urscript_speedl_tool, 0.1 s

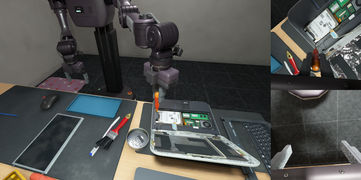R -372 457 683, 0 100 0, 97 0 -23, 110. L 70 323 360, 1 100 -5, 59 -5 -81, 17. Camera 1227, -2 63 78, 100 4 0

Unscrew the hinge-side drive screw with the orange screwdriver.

speedl(in_tool([0.000, 0.000, 0.000, 0.00, 0.00, 0.00]), a=5) # right
rq_move(0) # right
speedl(in_tool([0.000, -0.004, 0.000, -0.01, -0.01, -0.05]), a=5) # left
rq_move(254) # left
